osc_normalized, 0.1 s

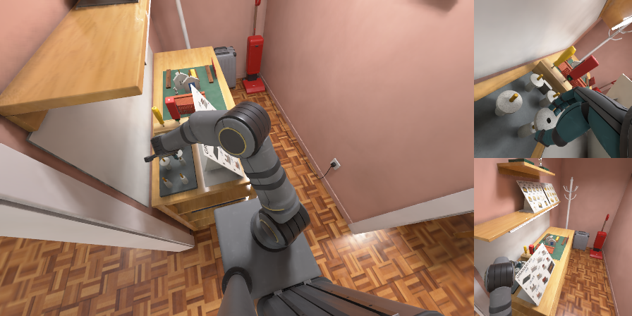R 461 301 124, 0 0 -100, 100 1 0, 39, tips 14 12 105, 18 64 105, 4 63 105. Base. Head -15 58. Camera 6 142 715, 51 -14 -85, -26 -97 0

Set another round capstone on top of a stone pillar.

[0.000, 0.001, -0.006, 0.016, -0.004, 0.000, 0.40, -0.005, -0.006, 0.000, 0.000, 0.000, 0.000, 0.000, 0.000, 0.000, 0.000, 0.000, 0.000, 0.000, 0.000]
